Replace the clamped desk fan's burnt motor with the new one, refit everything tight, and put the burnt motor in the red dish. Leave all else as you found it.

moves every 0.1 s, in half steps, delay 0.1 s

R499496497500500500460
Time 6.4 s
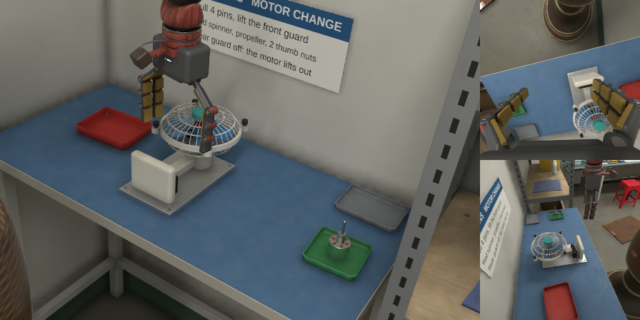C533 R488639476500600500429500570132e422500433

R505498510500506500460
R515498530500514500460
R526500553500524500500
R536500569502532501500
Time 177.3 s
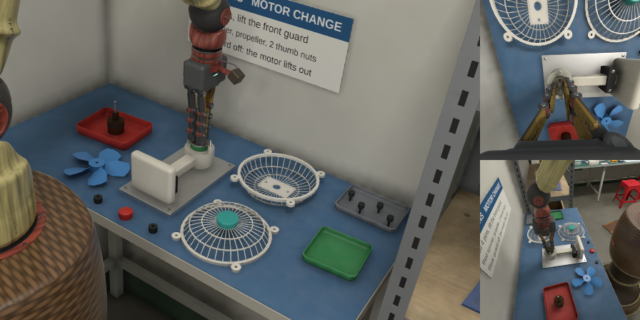C533 R497671534499600499445499416018e460524475

hold
hold
R499486496
R501470496
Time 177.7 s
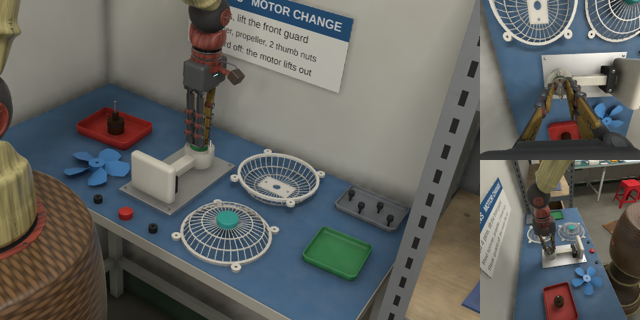C533 R497671534499600499445499416027e460524475

R501450498
R501434498
R508434490500508500505
R521448475501524498500
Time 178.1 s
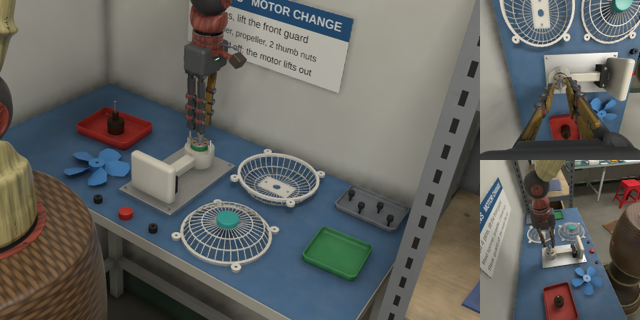C533 R497660534500600499445499417027e457519471

R539474460503542497500
R554498447504556493500
R559524440504560493500
R554544442504560493500
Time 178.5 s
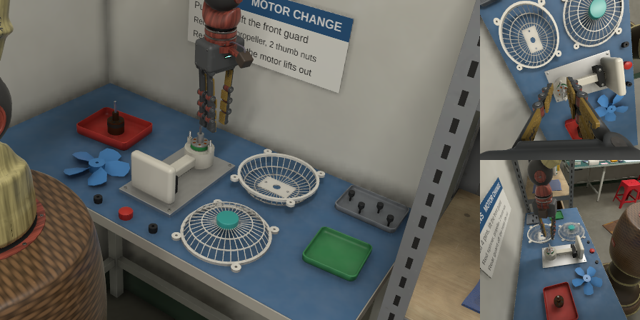C533 R507657525503600502420503440032e458515464

R547560448502554494500
R540568457502546494500
R532562467502534494500
R518548479501520496500
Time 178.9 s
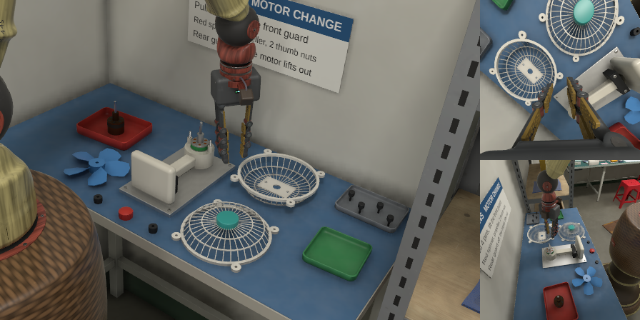C533 R517670515507600502404507474032e466520463

R508528490
R499512496501502498500
hold
hold
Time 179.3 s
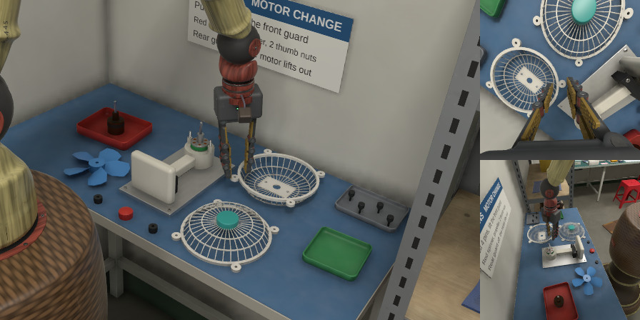C533 R518676513508600502402509480032e469524465

hold
hold
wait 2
R499514496
R501530496
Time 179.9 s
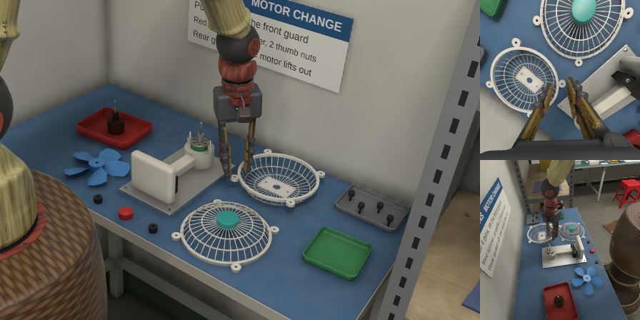C533 R518676513509600502403509480032e469524465

R501526496
R501510498
hold
hold
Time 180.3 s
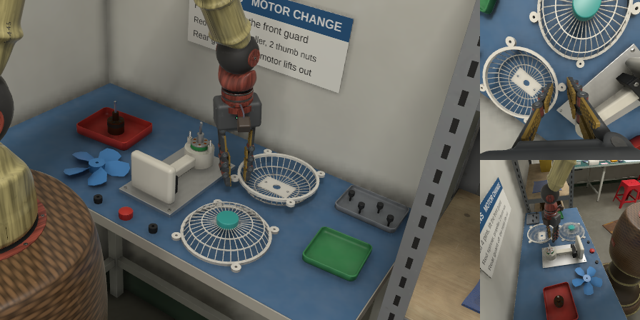C533 R519682513508600502403509480032e471527467

hold
R501498498500500500468
hold
hold
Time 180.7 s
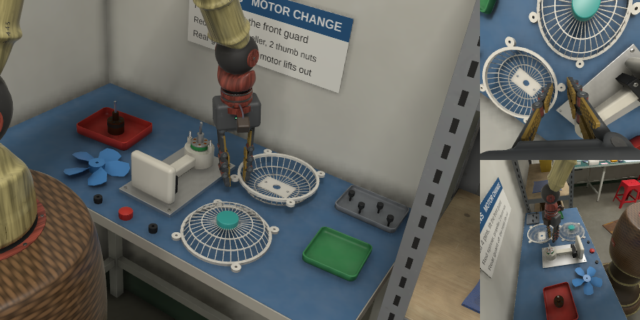C533 R518682513509600502403509479032e471527467

hold
hold
hold
hold
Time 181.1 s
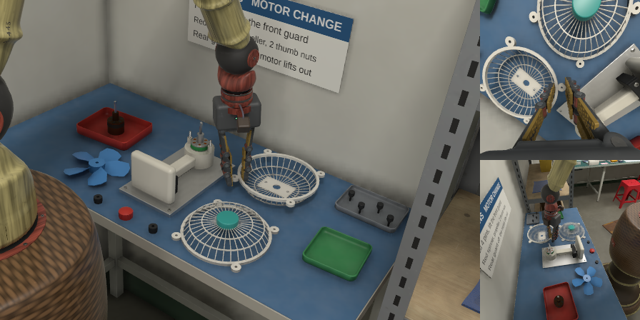C533 R518682513509600502403509479023e471527467

hold
hold
hold
R499492497
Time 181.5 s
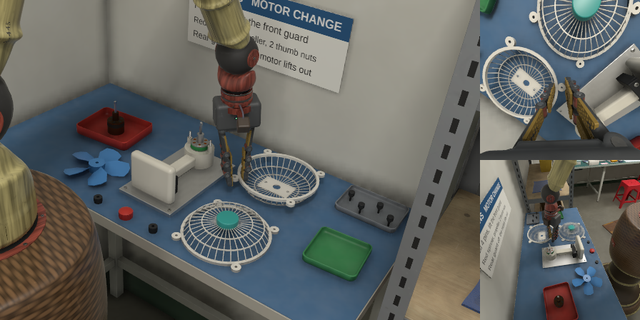C533 R518682513509600502403509479022e471527467

R499474497
R496450499
R487422502
R475404506
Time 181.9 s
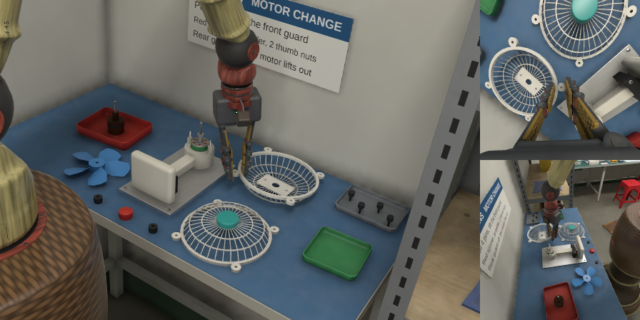C533 R518677513509600502403509480021e469524465

R466396512
R459398514501500498500
R448410516
R441426518
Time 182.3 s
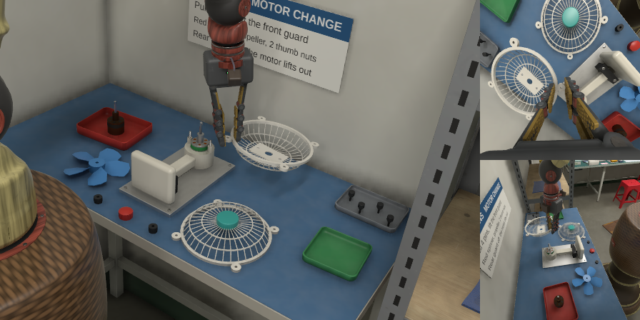C533 R511656516510600503403510479021e457512457

R443452519498500499500
R447476518501500498500
R433492522501500498500
R414496528501500498500
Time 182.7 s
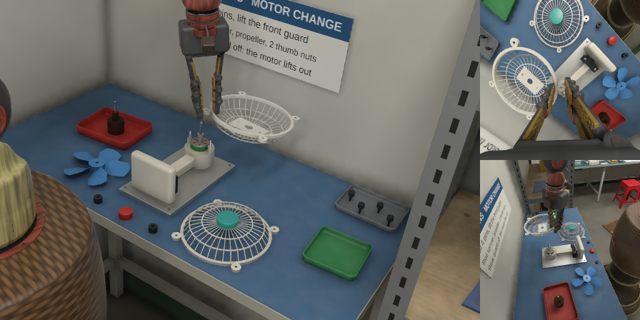C533 R499645520511599502403511479021e448506454

R405498531
R406500529503500499500
R430508520503500499500
R456514512
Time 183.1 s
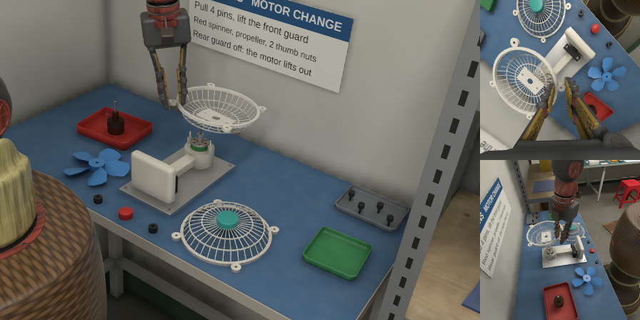C533 R479645527513599502403514480021e439505455

R482528504
R496538499
R501538496
R499530497
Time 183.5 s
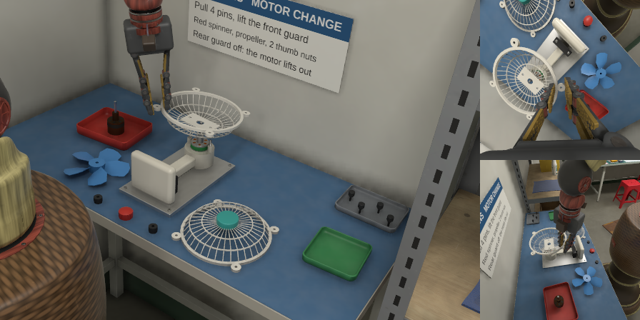C533 R473652529513599503403513480021e438508459

R499514497
R499502496
hold
hold
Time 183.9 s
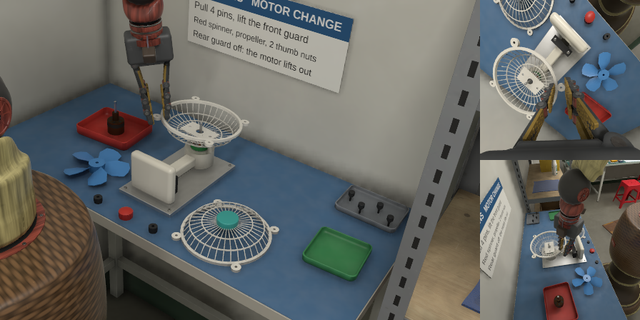C533 R473656529513599503403513480021e439510461

hold
hold
hold
R499502497500500494500
R497508497502500488500
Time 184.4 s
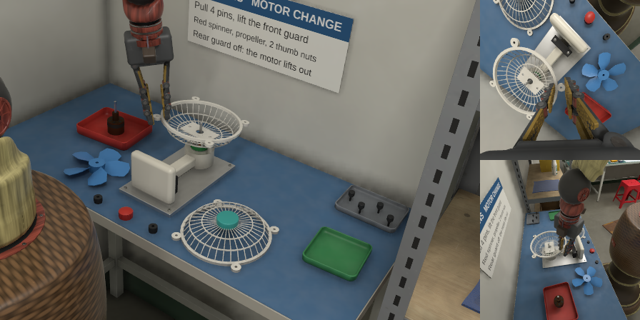C533 R473656529513599503403513480021e439510461

R495510496505500487500
R497506497504500489500
R499504497503500492500
hold
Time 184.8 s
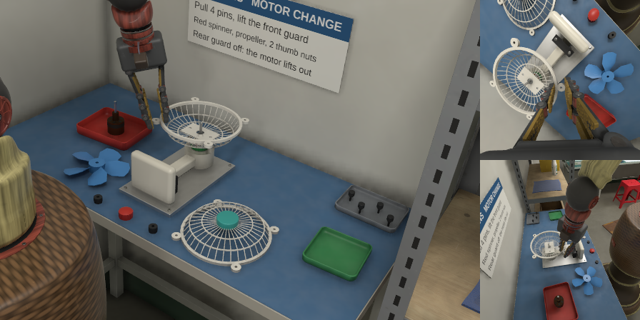C533 R473659529521598505404522480021e437511462

R499500497
hold
R500498494
R502498494
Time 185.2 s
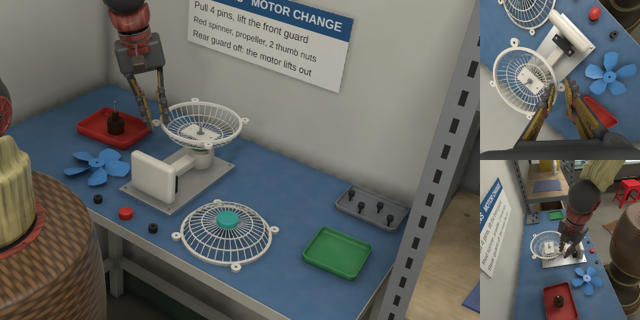C533 R473660529523597505405523480021e437511462

R503498497
R502498501
R500498500
R497498497
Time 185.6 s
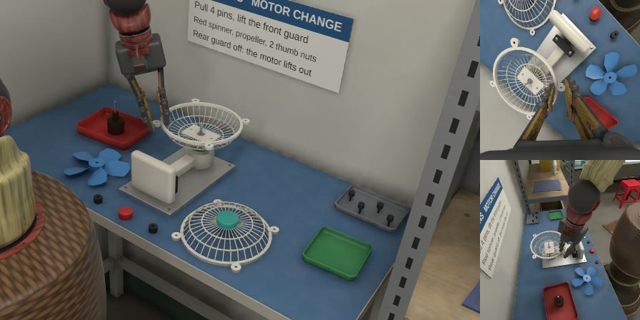C533 R473660529522597505405523480021e437512462

R497500497
R499502496
R501504498
R501502498
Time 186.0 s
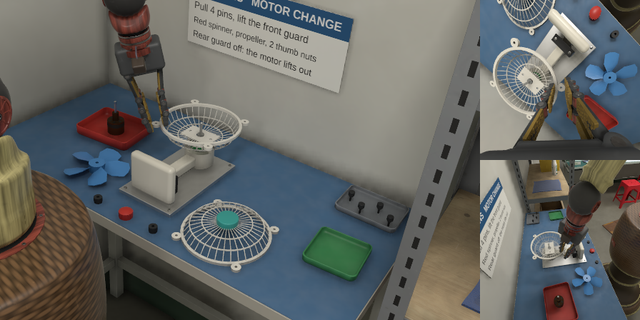C533 R473661529523597505405523480021e437512463

hold
hold
hold
hold
R501508498
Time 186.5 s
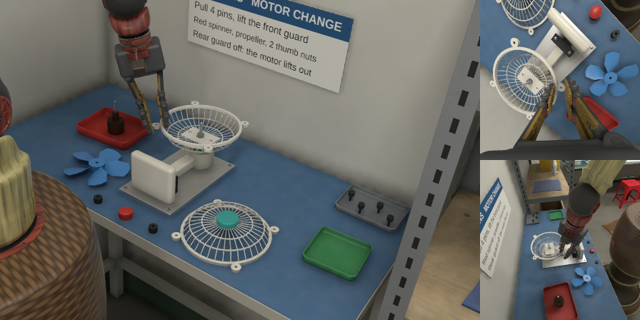C533 R473662529523597505405523480021e437512463

R501516498500500500511
R499512497
R499502496
hold
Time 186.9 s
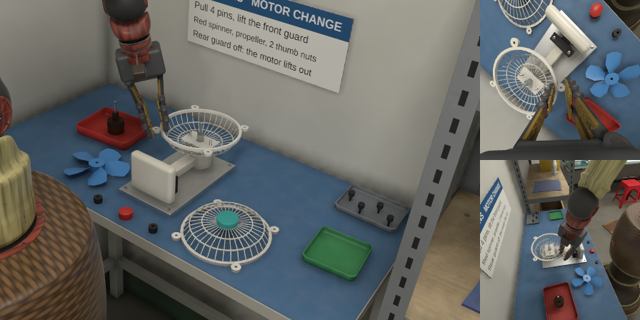C533 R473664529522597505405523480021e438514465

hold
hold
R501494498
R499478496
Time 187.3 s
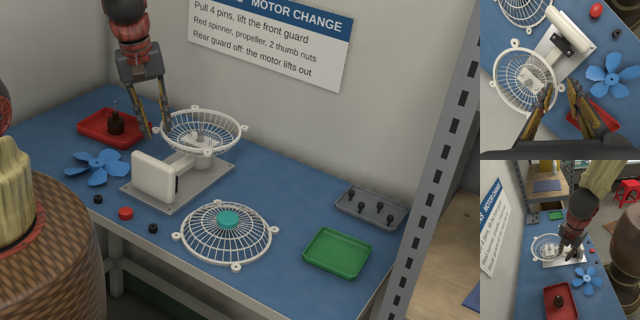C533 R473665529523597505405523480032e438514465

R500462487499498502494
R505466461499490504500
R508478433497484508500
R509490410497482509500
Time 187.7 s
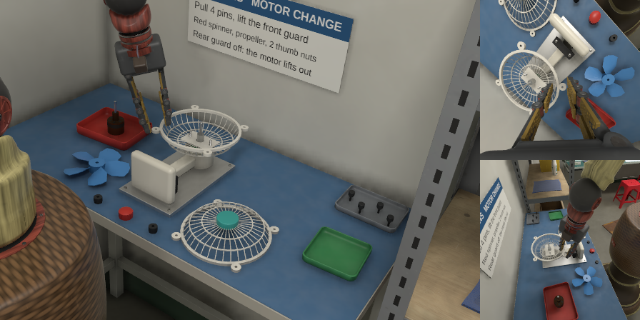C533 R473659526521598505405522477032e437510460

R512492403494480511500
R512498396494478511500
R512500396494476511500
R510500396492476512500
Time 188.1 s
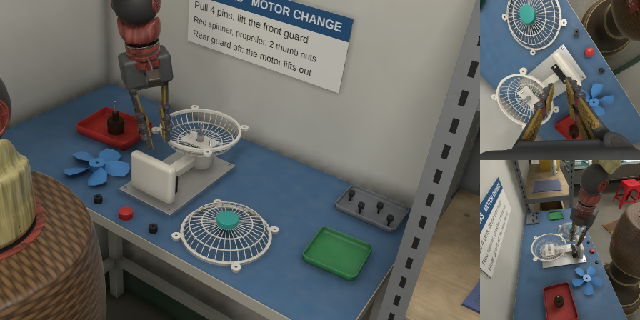C533 R475658505513599505408514462026e439504448

R510500398492478512500
R511504400492478510500
R511510406495478509500
R507534430496484507500
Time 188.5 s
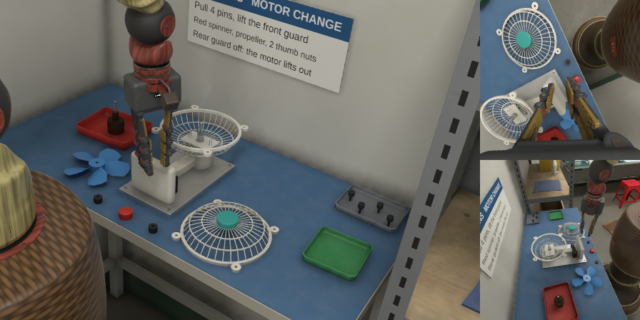C533 R478659484504600503416505447026e441501439

R503560459494492504500
R501578484
R501578496
R499564497
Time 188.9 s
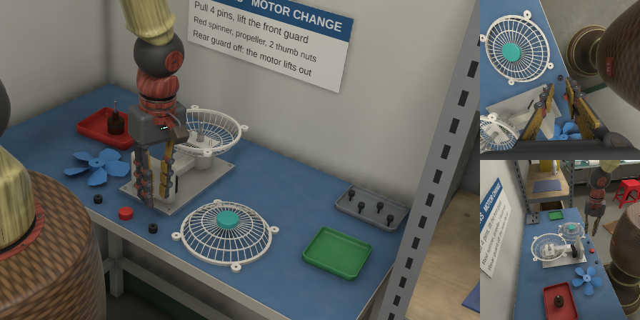C533 R479671474499600500420499440026e450507444

R497544497
R497522497503500499500
hold
hold
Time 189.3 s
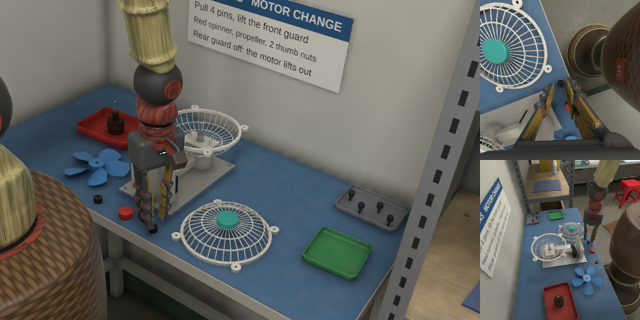C533 R479682474500600500420500440026e457514451

hold
hold
hold
hold
R501508498
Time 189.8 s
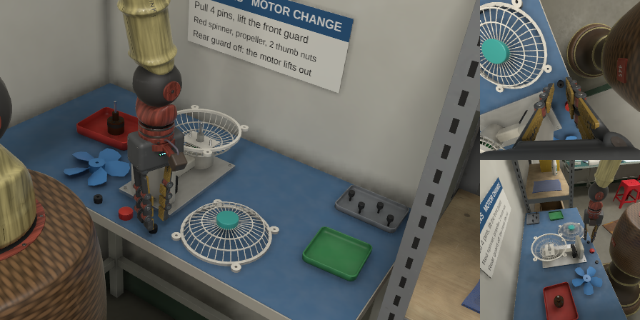C533 R479682474500600500420500440026e457514451

R499520497
R499524497
R501518498
R499510497
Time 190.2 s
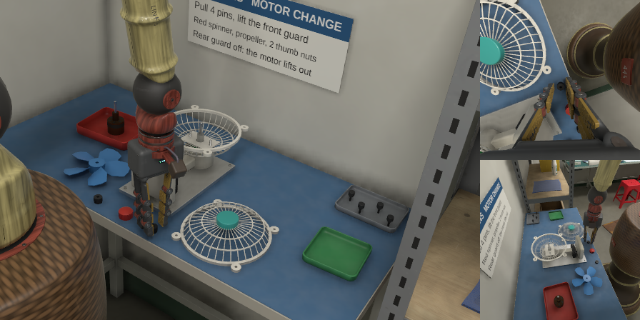C533 R479687474500600500420500440026e459517453

hold
hold
R501496498500500500474
hold
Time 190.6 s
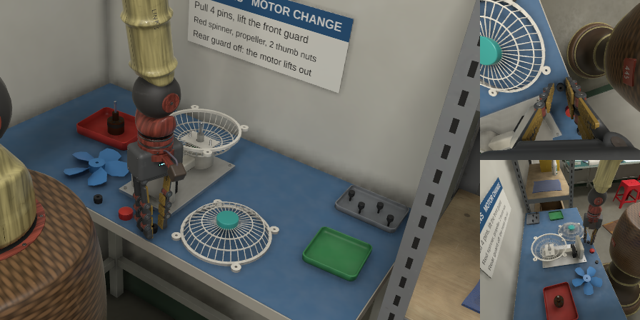C533 R479688474500600500420500440026e460518454

hold
hold
hold
hold
